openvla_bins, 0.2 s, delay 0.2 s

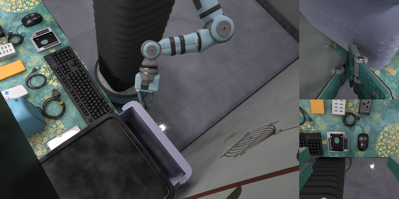R -616 -469 745, -18 37 91, -58 -79 20, 120. L -18 52 742, -9 95 30, -99 -12 8, 0. Camera 982, 18 -37 -91

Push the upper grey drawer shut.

128 128 128 128 128 128 255 116 136 122 130 127 132 0
